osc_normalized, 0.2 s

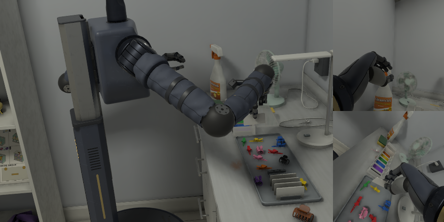R 495 -187 120, 5 2 -100, 27 96 3, 0, tips 14 40 124, 24 52 126, 6 54 125, -10 42 56, -22 42 51. L 354 242 231, 89 -43 -13, -32 -40 -86, 15, tips 15 -32 124, 21 -62 125, 4 -62 125, -13 -62 121, -28 -64 109. Base. Camera -164 -1438 753, 23 89 -39, 96 -28 -8

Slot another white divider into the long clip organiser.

[0.047, 0.275, 0.010, -0.004, -0.022, 0.001, 1.00, 0.000, 0.000, 0.000, 0.000, 0.000, 0.000, 0.000, 0.000, 0.000, 0.000, 0.000, 0.000, 0.000, 0.000, 0.000, 0.000, 0.000, 0.000, 0.000, 0.000, 0.000, 0.69, 0.000, 0.000, 0.000, 0.000, 0.000, 0.000, 0.000, 0.000, 0.000, 0.000, 0.000, 0.000, 0.000, 0.000, 0.000, 0.000, 0.000, 0.000]
